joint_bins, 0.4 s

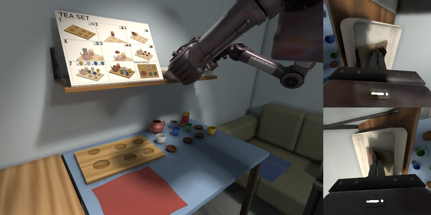R joints 18 22 -19 106 -21 -67 -42, 636 -173 396, 77 1 -64, -64 0 -77, 2. L joints 41 18 -53 94 -10 -75 -25, 645 19 394, 77 1 -64, 64 1 77, 3. Torso joints 930. Base. Camera -109 695 502, 74 -59 -31, -61 -79 5

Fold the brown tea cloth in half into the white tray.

127 129 127 129 129 128 128 0 127 129 127 130 129 127 129 0 128 128 128 128
